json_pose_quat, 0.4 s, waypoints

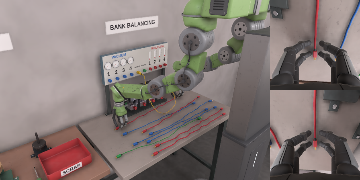R 580 -266 801, 0 0 -100, 99 10 0, 19, tips 19 -17 146, 18 19 146, -18 18 146, -18 -18 147. L 521 322 801, -1 0 -100, -100 -9 1, 20, tips 18 18 146, 18 -18 147, -18 -17 147, -18 18 147. Base. Camera -445 889 1590, 73 -52 -43, -59 -81 -3
{"right": {"position": [0.580, -0.266, 0.801], "rotation": [0.000, 0.670, 0.742, -0.002], "gripper": 0.019, "thumb": [0.019, -0.017, 0.146], "index": [0.018, 0.019, 0.146], "middle": [-0.018, 0.018, 0.146], "ring": [-0.018, -0.018, 0.147]}, "left": {"position": [0.521, 0.322, 0.801], "rotation": [0.003, 0.737, -0.676, -0.002], "gripper": 0.020, "thumb": [0.018, 0.018, 0.146], "index": [0.018, -0.018, 0.147], "middle": [-0.018, -0.017, 0.147], "ring": [-0.018, 0.018, 0.147]}, "base": [0.000, 0.000, 0.000]}

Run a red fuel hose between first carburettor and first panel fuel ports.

{"right": {"position": [0.580, -0.266, 0.795], "rotation": [0.001, 0.670, 0.742, -0.001], "gripper": 0.006, "thumb": [0.019, -0.009, 0.147], "index": [0.018, 0.012, 0.146], "middle": [-0.018, 0.010, 0.146], "ring": [-0.018, -0.010, 0.147]}, "left": {"position": [0.521, 0.323, 0.795], "rotation": [0.000, 0.737, -0.675, 0.003], "gripper": 0.007, "thumb": [0.018, 0.012, 0.146], "index": [0.018, -0.010, 0.147], "middle": [-0.018, -0.008, 0.147], "ring": [-0.018, 0.010, 0.147]}}
